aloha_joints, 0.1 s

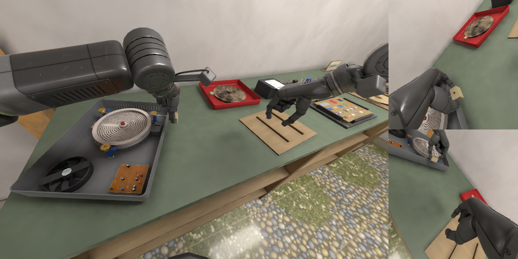R joints 114 80 -68 106 105 -80 -8, 493 -354 137, 0 0 -100, 79 61 0, 19, tips 15 23 124, 15 70 126, 6 44 74, -10 40 67, -21 39 59. L joints 124 16 -86 94 72 -82 68, 577 -33 114, 0 0 -100, -98 21 0, 15, tips 15 -26 124, 15 -67 125, 6 -44 63, -10 -41 57, -22 -41 51. Torso joints 103. Base. Head -12 28. Camera 237 -20 386, 69 -18 -70, -19 -98 6
[2.157, 0.287, -1.506, 1.648, 1.258, -1.433, 1.182, 0.16, 0.015, -0.026, 0.124, 0.015, -0.067, 0.125, 0.006, -0.044, 0.063, -0.010, -0.041, 0.057, -0.022, -0.041, 0.051, 1.993, 1.388, -1.193, 1.855, 1.827, -1.393, -0.132, 0.19, 0.015, 0.023, 0.124, 0.015, 0.070, 0.126, 0.006, 0.044, 0.074, -0.010, 0.040, 0.067, -0.021, 0.039, 0.059, 0.103, 0.000, 0.000, 0.000, -0.201, 0.481]

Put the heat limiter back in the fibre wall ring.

[2.137, 0.418, -1.514, 1.685, 1.260, -1.394, 1.092, 0.00, 0.016, -0.042, 0.120, 0.017, -0.053, 0.121, 0.007, -0.045, 0.063, -0.010, -0.042, 0.056, -0.021, -0.042, 0.051, 1.995, 1.389, -1.192, 1.853, 1.828, -1.394, -0.134, 0.19, 0.015, 0.024, 0.124, 0.015, 0.070, 0.126, 0.006, 0.043, 0.074, -0.010, 0.041, 0.066, -0.021, 0.039, 0.060, 0.102, 0.000, 0.000, 0.000, -0.201, 0.481]
